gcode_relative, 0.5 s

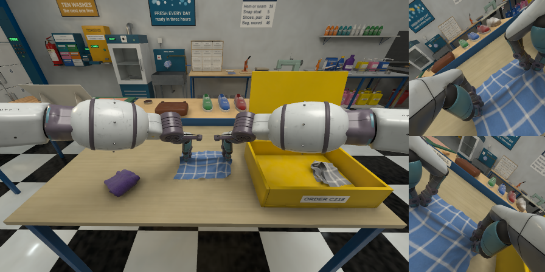R 832 -111 47, 2 -1 -100, 99 10 2, 0, tips 22 45 154, 33 61 154, 11 62 155. L 829 82 47, 1 0 -100, -100 9 -1, 0, tips 21 -44 155, 33 -59 154, 10 -62 155. Base. Head 0 32. Camera 249 0 518, 85 0 -52, 0 -100 0

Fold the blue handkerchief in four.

T1 G91 G1 X27.5 Y0.7 Z86.2 A0.1 B-4.8 C-0.1 S0.0
T2 G91 G1 X29.1 Y-0.4 Z83.6 A-0.2 B-5.1 C0.1 S0.0
